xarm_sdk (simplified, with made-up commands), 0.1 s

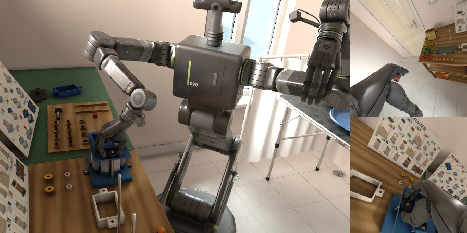R 514 -164 133, 0 0 -100, 56 -83 0, 36, tips 14 21 124, 24 72 125, 7 72 125, -10 40 64, -21 38 57. L 420 397 477, 0 0 -100, -100 0 0, 96, tips 15 12 123, 21 -106 124, 4 -106 125, -13 -107 122, -28 -104 102. Base. Camera 1345 381 816, -82 -32 -47, -40 91 8
right.set_servo_cartesian([514.2, -163.5, 132.9, -179.9, 0.1, 34.1])
right.set_gripper_position(317)
right.move_thumb(14.2, 21.4, 124.0)
right.move_index(24.0, 72.4, 125.1)
right.move_middle(6.6, 72.0, 125.4)
right.move_ring(-9.7, 40.4, 63.9)
right.move_little(-21.3, 38.5, 57.3)
left.set_servo_cartesian([420.5, 396.9, 476.9, 179.9, 0.0, -90.0])
left.set_gripper_position(850)
left.move_thumb(15.0, 12.0, 123.1)
left.move_index(21.1, -105.7, 124.2)
left.move_middle(4.0, -106.2, 125.3)
left.move_ring(-12.5, -106.9, 121.5)
left.move_little(-28.1, -104.4, 102.2)
base.move(0.0, 0.0, 0.0)

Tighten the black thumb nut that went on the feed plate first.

right.set_servo_cartesian([514.6, -163.7, 132.8, -179.9, 0.2, 44.9])
right.set_gripper_position(312)
right.move_thumb(14.4, 21.4, 123.9)
right.move_index(24.0, 72.0, 125.1)
right.move_middle(6.6, 72.2, 125.0)
right.move_ring(-9.8, 40.1, 65.4)
right.move_little(-21.3, 38.6, 58.7)
left.set_servo_cartesian([420.7, 397.1, 476.7, 179.9, 0.0, -90.0])
base.move(-0.1, -0.1, 0.0)
